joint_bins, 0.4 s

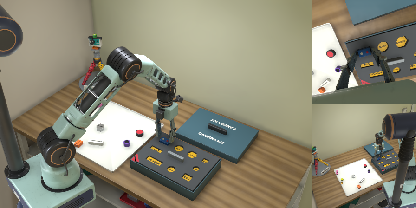R joints 10 45 20 95 -21 44 6, 561 47 95, 1 0 -100, 25 -97 0, 58. Torso joints 397. Base. Camera -359 -1008 1307, 51 62 -59, 77 -64 -1

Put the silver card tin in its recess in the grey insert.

106 111 133 144 132 128 168 99 128 128 128 128
